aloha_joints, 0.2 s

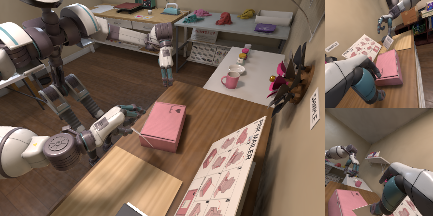R joints 107 65 -88 99 -5 34 92, 750 -174 228, 20 72 -67, 33 59 74, 49, tips 22 10 153, 21 105 155, 9 55 93. L joints 74 51 -33 118 74 -77 0, 672 177 180, 6 -6 -100, -64 76 -9, 43, tips 21 -26 153, 30 -90 154, 6 -90 154. Torso joints 434. Base. Camera 1099 -491 698, -42 61 -67, 85 53 -6
[1.283, 0.884, -0.571, 2.066, 1.286, -1.346, -0.002, 0.36, 0.021, -0.026, 0.153, 0.030, -0.090, 0.154, 0.006, -0.090, 0.154, 1.871, 1.129, -1.540, 1.728, -0.080, 0.596, 1.610, 0.42, 0.022, 0.010, 0.153, 0.021, 0.105, 0.155, 0.009, 0.055, 0.093, 0.434, 0.000, 0.000, 0.000]

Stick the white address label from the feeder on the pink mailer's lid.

[1.283, 0.884, -0.572, 2.065, 1.286, -1.346, -0.003, 0.36, 0.021, -0.026, 0.153, 0.030, -0.090, 0.154, 0.006, -0.090, 0.154, 1.748, 1.144, -1.428, 1.791, 0.176, 0.445, 1.494, 0.42, 0.022, 0.010, 0.153, 0.021, 0.106, 0.155, 0.009, 0.054, 0.092, 0.434, 0.000, 0.000, 0.000]
